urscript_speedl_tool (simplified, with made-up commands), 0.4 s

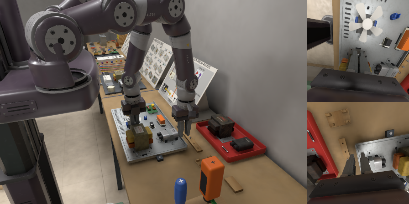R 111 513 736, -1 100 0, -95 -1 -32, 19. L -94 513 795, 0 100 1, 95 0 31, 8. Base. Camera 568, -1 45 89, 100 3 0

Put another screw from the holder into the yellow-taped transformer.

right: speedl(in_tool([-0.068, -0.109, 0.064, 0.00, 0.00, 0.00]), a=5)
right: rq_move(203)
left: speedl(in_tool([-0.003, -0.047, 0.056, 0.00, 0.00, 0.00]), a=5)
left: rq_move(239)
set_base([0.000, 0.000, 0.000])
